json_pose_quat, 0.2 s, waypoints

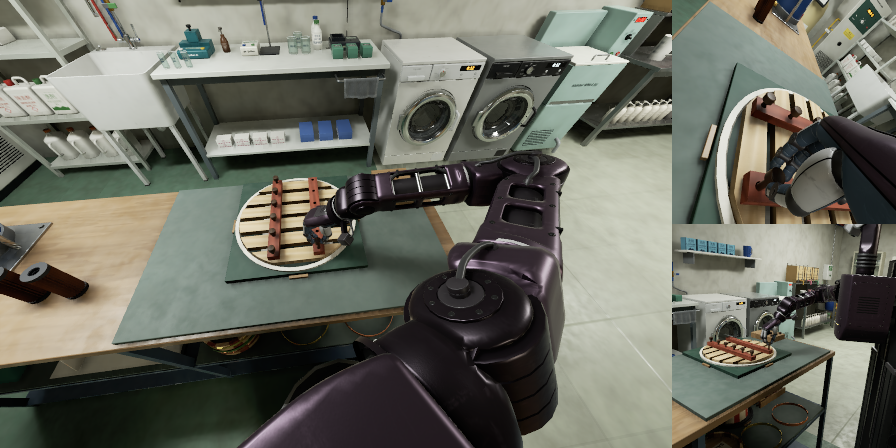R 390 -214 101, 0 0 -100, 85 52 0, 9, tips 13 29 104, 21 52 105, 5 51 105, -9 36 47, -18 35 43. Base. Head -38 52. Camera 110 -50 570, 49 -38 -78, -62 -78 0
{"arm": {"position": [0.390, -0.214, 0.101], "rotation": [0.003, -0.489, -0.872, -0.001], "gripper": 0.009, "thumb": [0.013, 0.029, 0.104], "index": [0.021, 0.052, 0.105], "middle": [0.005, 0.051, 0.105], "ring": [-0.009, 0.036, 0.047], "little": [-0.018, 0.035, 0.043]}, "base": [0.000, 0.000, 0.000], "head": [-0.668, 0.900]}

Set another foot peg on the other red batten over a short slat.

{"arm": {"position": [0.391, -0.215, 0.091], "rotation": [0.003, -0.491, -0.871, -0.002], "gripper": 0.000, "thumb": [0.015, 0.047, 0.096], "index": [0.018, 0.040, 0.101], "middle": [0.005, 0.043, 0.102]}, "base": [0.001, 0.000, 0.000], "head": [-0.664, 0.899]}
